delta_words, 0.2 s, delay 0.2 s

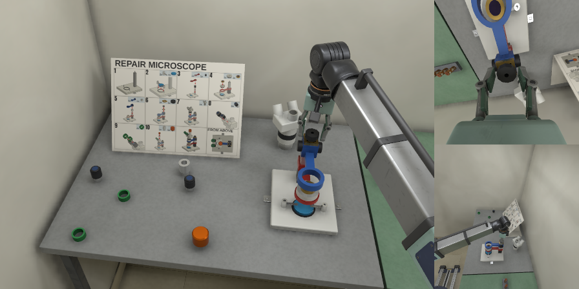R 263 686 802, 0 100 0, -95 0 31, 46. Base. Camera 891, 0 67 74, 100 -1 0

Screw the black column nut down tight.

R right 0 ccw 16 B500500500
